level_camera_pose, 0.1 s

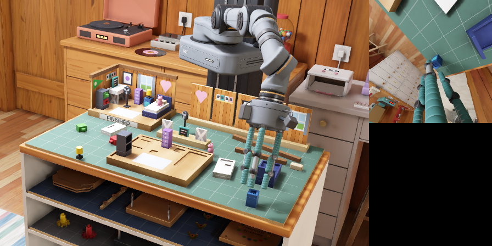R 216 601 1099, -15 91 -39, 32 42 85, 45. Base. Camera 681, 3 38 92, 100 -7 0
R554650525485591461532542585045 B500500500

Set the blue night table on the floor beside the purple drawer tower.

R554651524485590460531543585045
